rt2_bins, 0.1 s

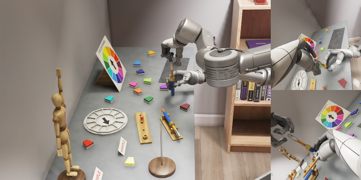R 638 18 103, 32 95 3, 95 -32 4, 8, tips 16 37 134, 24 61 136, 7 61 135, -10 60 131. L 635 27 214, 5 -5 -100, -70 71 -7, 11, tips 16 -31 122, 18 -70 124, 6 -47 79, -11 -44 70. Base. Camera 400 1544 1025, 22 -82 -52, -97 -23 -5

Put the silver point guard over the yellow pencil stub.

0 128 128 128 128 128 128 255 128 128 128 128 128 128 128 128 128 128 128 128 128 128 136 128 128 128 226 128 128 128 128 128 128 128 128 128 128 128 128 128 128 128
